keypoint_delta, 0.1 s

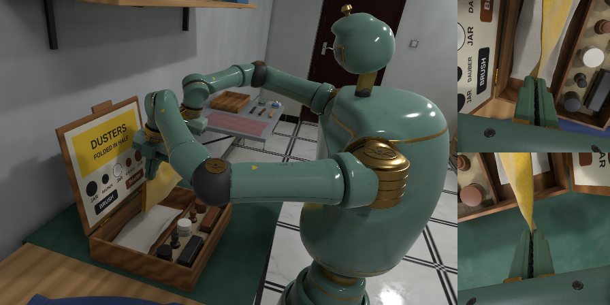R -106 464 982, -15 99 4, -94 -15 31, 2. L -174 464 789, -16 98 7, 94 17 -30, 2. Base. Camera 688, 4 43 90, 100 -10 0

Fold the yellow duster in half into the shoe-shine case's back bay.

R465501467489499502497500499 L466500467488499503497500500 B500500500
